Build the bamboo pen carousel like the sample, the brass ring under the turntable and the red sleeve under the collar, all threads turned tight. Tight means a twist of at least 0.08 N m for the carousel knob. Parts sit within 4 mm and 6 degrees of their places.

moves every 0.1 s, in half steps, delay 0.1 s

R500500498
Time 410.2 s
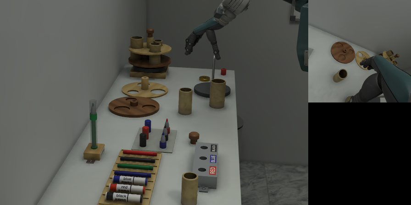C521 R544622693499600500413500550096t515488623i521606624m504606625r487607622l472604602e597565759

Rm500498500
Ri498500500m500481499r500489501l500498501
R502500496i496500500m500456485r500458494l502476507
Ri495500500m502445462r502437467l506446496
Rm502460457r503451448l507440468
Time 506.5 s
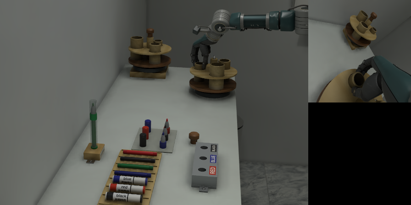C521 R548652759500600499450500586035t515521624i523571625m506570625r490543556l478542551e640595710

R502502496498500500500t501518496i499491498m500492497
R502500496t500505500i500498500m500498500
Rt500499500i500501500m500501500
R502498496t500499500i500501500m500501500
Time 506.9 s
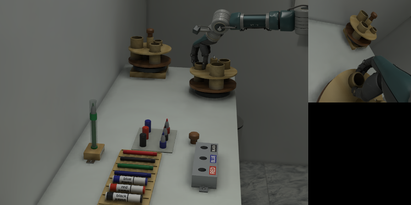C521 R548652759500600499449501586037t515520625i524572626m507571626r490543556l478542551e640595710

R502494496t500498500i499502500m500502500
R502482498t500498500i499503500m500502500
R502466498t500494500i500506500m500507500r500499502l500499501
R502444496t500494500i500507500m500507500r500498504l500499504
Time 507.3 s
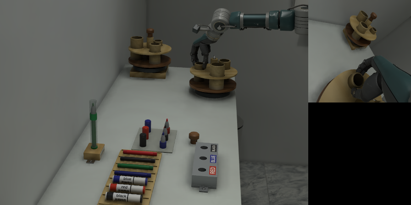C521 R548649759500600498450501586044t515517625i523576626m507575626r490543556l478541551e640594710

R502428496t500496500r500497505l500499503
R500424498i500502500r500499506l501499505
R502434498t501500500r500499504l500500503
R502460498r500500504l500500503
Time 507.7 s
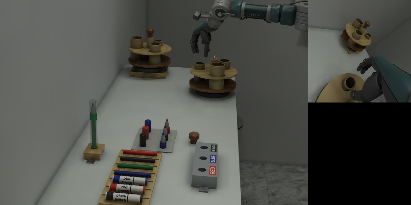C521 R548635759500600498450501586053t515513625i523580626m507580626r490540563l478540557e640591710

hold
Rr500500502
Rl501499502
hold
hold
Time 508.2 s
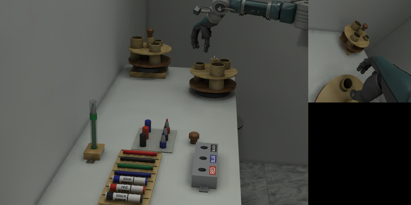C521 R548633759500600498449501586052t515513625i523580626m507580626r490540566l479539559e640590710

R502498496
R502498494
hold
hold
hold
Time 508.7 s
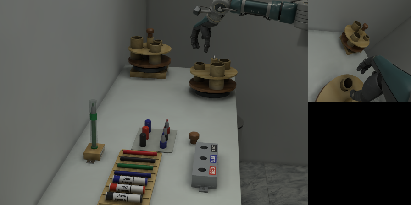C521 R548633759500600499450501586052t515513625i523580626m507580626r490540566l479539560e640590710

hold
Rt499497501i499504501m499494498
Rt500489501i497513501m498481487
Rt500481500i495519500m499469470
Rt500480498i494517498m500472458
Rt500486497i495512497m502485465
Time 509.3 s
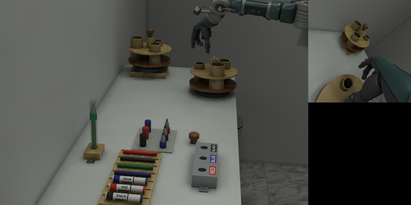C521 R548633759500600498450501586065t515494625i518600626m505548594r490540566l479539560e640590710

hold
Rm500499493
hold
R501498492t500508501i499497501m500500499
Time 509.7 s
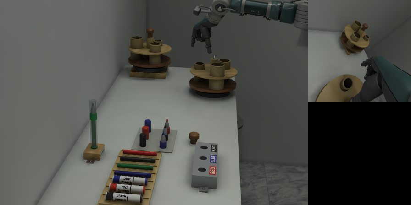C521 R548633759500600498450501586072t515488623i516605624m506543575r490540566l479539560e640590710

R500496474500498500500t500514502i499491502
R498496452500496500500t500516501i500488501
R494496423500494500500t500513500i500488500
R492498403500492500500t500511500i500490500
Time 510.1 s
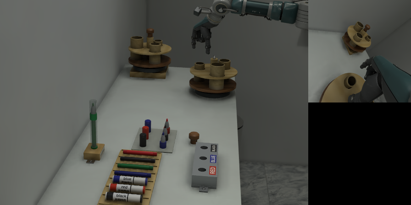C521 R547633750500600499448501585048t515505625i515592625m506544574r490540566l479539560e642590710

R489498389500492500500i500488500
R489498385500492500500t500507500i500488500
R489500381500490500500i500496500
R489500381500490500500i500496500
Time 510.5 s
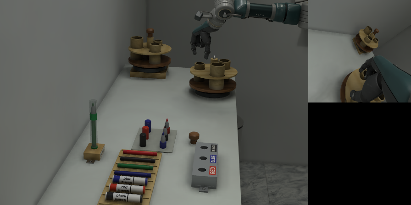C521 R545633728500600499443500582033t515514624i515579625m506544574r490540566l479539560e644591711

R489500379500490500500t500502500i500498500
R487498381500490498500t500502500i500495500m500500499
R487498381500490498500t501511499i501487498m500500497r500500498l500500498e466498493
R487498381498490500500t500501500i500501500m499500500r499500500l500500501
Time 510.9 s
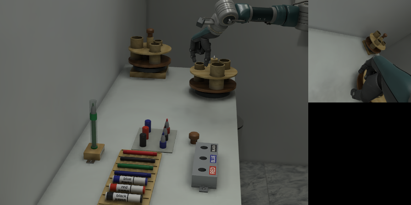C521 R542633704500600500437500578025t515518624i515573625m506544573r490540565l479539559e639591709

R489498381498492500500i500504500m500500501r500500501l500500501
R489498381500492500500r500500501l500500501
R487498381500490500500
R487498381500490500500
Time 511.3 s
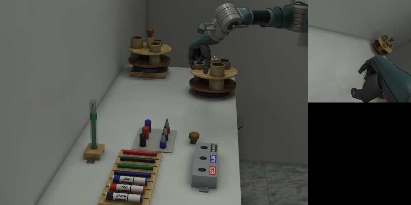C521 R540633680500600500432500574029t515517624i515577625m506544574r490540566l479539560e628592706

R489500381500490500500
R489500381500490500500
R489506383500490500500
R489514383500492500500e429502456
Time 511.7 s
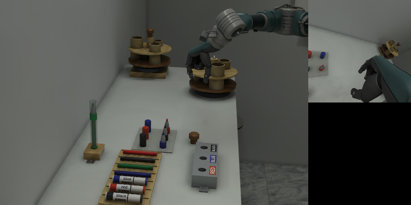C521 R538633657500600500428500569029t515517624i515577625m506544574r490540566l479539560e615593699

R491534389500492500500e434514453
R490552401500490500500e442526451
R492578421500490500500e459540461
R495594441500490500500e472540470
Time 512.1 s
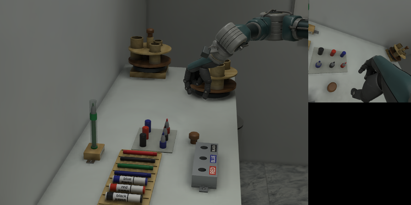C521 R535644637500600500423500564029t515517624i515577625m506544574r490540566l479539560e603598690

R501596464500492500500e487542481
R502584480500494500500e497540488
R503566490500496500500
R502548494
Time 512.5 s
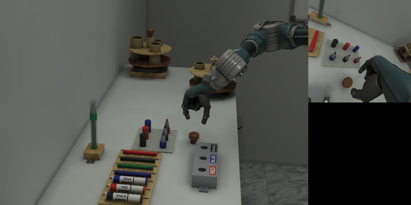C521 R535661632501600500421500561029t515517624i515577625m506544574r490540566l479539560e601605686

R502524498500498502500
R500506498
hold
hold
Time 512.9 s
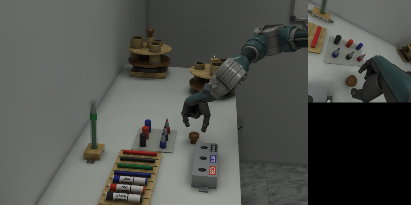C521 R535664632500600500420500560029t515517624i515577625m506544574r490540566l479539560e601607686

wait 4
R498518498
R496536496
R498542496
R500528496
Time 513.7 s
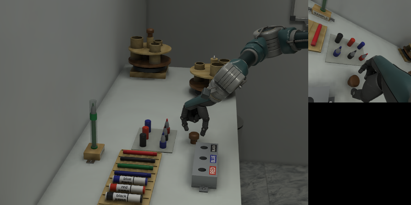C521 R534670631500600500420500560029t515517624i515577625m506544574r490540566l479539560e601609685

R502514498500500500500
hold
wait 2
Rt500507500i500496500
hold
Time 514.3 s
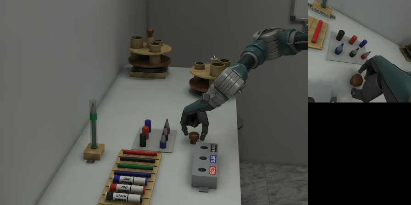C521 R534672631500600500420500560028t515517624i515577625m506544574r490540566l479539560e601610685

Rt500506500i500496500
Rt500505500i500496500
Rt500504500i500496500
Rt500504500i500496500
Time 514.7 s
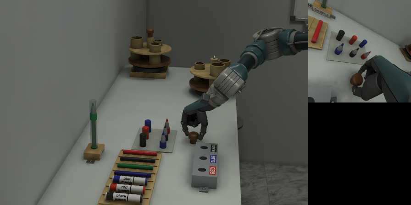C521 R534672631500600500420500560018t515525625i515572625m506544574r490540566l479539560e601610685

Rt500502499i500498499
Rt501509498i501491498m500500498r500500498l500500498
Rt501515496i501485497m500500497r500500497l501500497
Rt502517495i502484496m500500497r500500497
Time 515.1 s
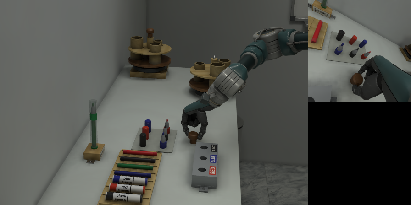C521 R534672631500600500420500560016t515526624i515570625m506544573r490540565l478539559e601610685

R502492496i502484496m500500497r500500497l501501497
R502480498t501517496m500500497r500500497
R502456498i502483496m500500497r500500497l500500498
R502432500500502500500m500500497r500500497l500500498
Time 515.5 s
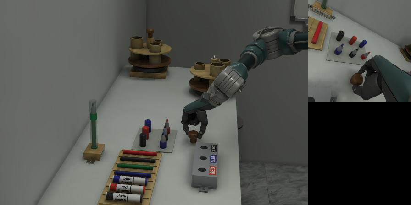C521 R535669631500600500420500560015t515527624i515569625m506544569r490540561l479540555e601608686

R502408502500504500500
R503392508500506500500t502517495m500500497r500501497l500501498
R504384520502506500500
R509386533502506500500m500500497l500501498
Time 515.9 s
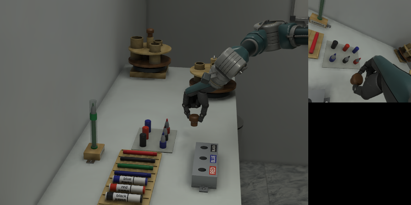C521 R535651633500600500422500562015t515527624i515569625m506544565r490540558l479541553e601599688

R512396549500506498500m500501498r499501499
R519410570500506498500
R521430588500506500500
R524454602500506500500r500502499
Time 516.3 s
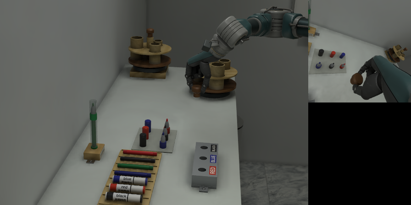C521 R537631645500600500424500565015t515527624i515570625m506545563r490541557l478541551e609591696

R525476610500506500500
R527490612500506500500
R529498615502506500500
R527500614502506500500
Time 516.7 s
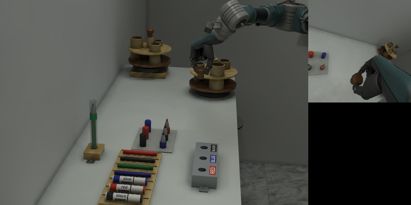C521 R542626667500600500427500569015t515527624i515570625m506545563r490543556l478541551e626590705

R527498614500506500500
R527498614500506500500
R529498615502506500500
R527498614502508500500
